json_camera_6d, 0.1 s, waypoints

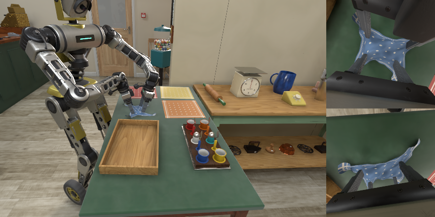R -197 -5 1112, 26 82 51, -24 -46 85, 101. L -132 -7 1121, -34 87 36, -28 -46 84, 75. Base. Camera 543, 4 -89 -46
{"right": {"position": [-0.197, -0.005, 1.112], "rotation": [-0.935, 0.346, -0.081, -0.244, -0.460, 0.854], "gripper": 0.101}, "left": {"position": [-0.132, -0.007, 1.121], "rotation": [-0.897, -0.187, -0.401, -0.281, -0.459, 0.843], "gripper": 0.075}, "base": [0.000, 0.000, 0.000]}

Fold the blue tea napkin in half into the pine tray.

{"right": {"position": [-0.198, 0.002, 1.116], "rotation": [-0.932, 0.352, -0.090, -0.255, -0.460, 0.851], "gripper": 0.101}, "left": {"position": [-0.133, 0.001, 1.125], "rotation": [-0.894, -0.181, -0.409, -0.294, -0.453, 0.842], "gripper": 0.075}, "base": [0.000, 0.000, 0.000]}
